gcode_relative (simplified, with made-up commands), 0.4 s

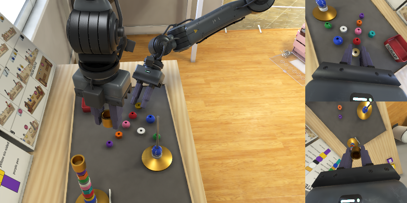R 572 -212 285, 0 0 -100, 67 74 0, 29. L 329 -54 39, 50 -61 -62, -77 -64 0, 26. Base. Camera 973 -292 738, -64 29 -71, 41 91 0

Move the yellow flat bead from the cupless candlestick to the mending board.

T1 G91 G1 X0.0 Y0.0 Z0.0 A0.0 B0.0 C0.0 S0.0
T2 G91 G1 X0.0 Y-0.2 Z-9.0 A0.0 B0.0 C0.0 S40.9
